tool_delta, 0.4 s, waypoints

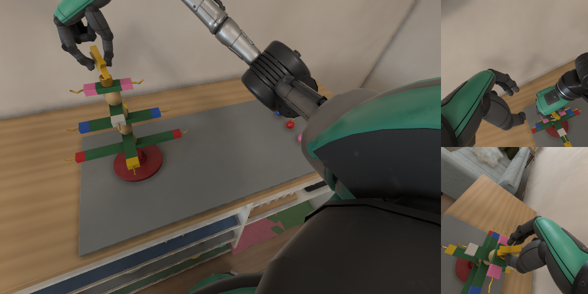R -244 218 411, 0 100 0, -96 0 -27, 17, tips 15 28 124, 24 59 126, 6 61 125, -10 40 66, -21 39 60. L -303 2 387, 19 98 9, 40 1 -92, 42, tips 15 -18 124, 24 -75 125, 6 -76 125, -10 -40 66, -21 -39 60. Base. Head -40 46. Camera 579, 4 76 65, 100 -5 0

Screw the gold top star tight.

R500500499500500501483t500507499i500493500m500495499r500499499l500501499 L500500500500500500499t500500500i500500500m500500500r500500499l500500500 B500500500
